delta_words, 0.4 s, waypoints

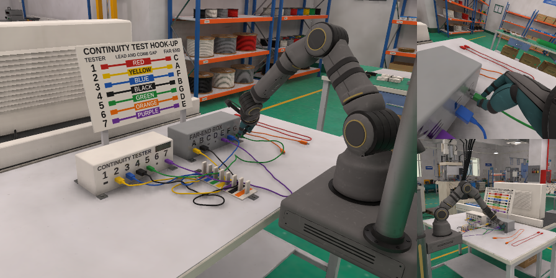R 139 487 1273, -37 88 29, 66 3 75, 0, tips 13 30 104, 14 48 105, 6 38 53. Base. Camera 525, 1 37 93, 100 -3 0

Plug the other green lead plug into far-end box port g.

R left 11 away 5 cw 1 close 1t503525488i505474486m500500500
